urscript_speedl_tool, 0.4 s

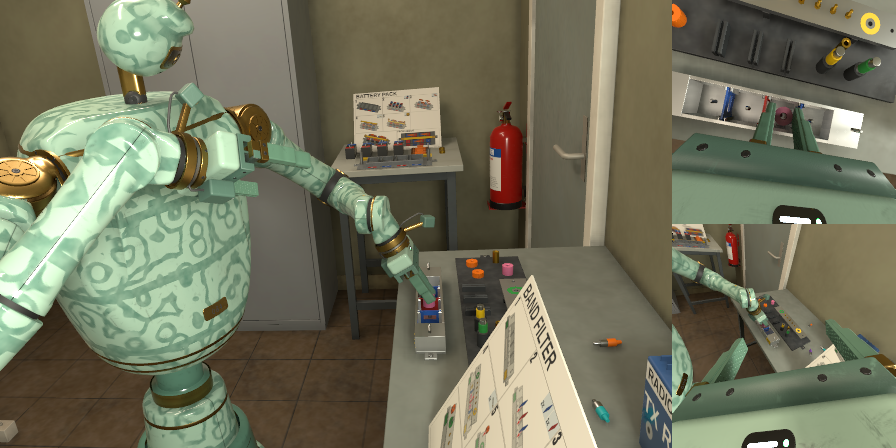R -104 192 757, 70 36 62, 71 -43 -56, 110. L 141 556 1067, 49 87 -7, -14 0 -99, 24. Camera 1469, -3 34 94, 100 10 0

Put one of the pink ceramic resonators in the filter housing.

speedl(in_tool([0.000, 0.000, 0.000, 0.00, 0.00, 0.00]), a=5) # right
rq_move(0) # right
speedl(in_tool([-0.029, 0.000, 0.050, -0.01, 0.00, 0.00]), a=5) # left
rq_move(209) # left
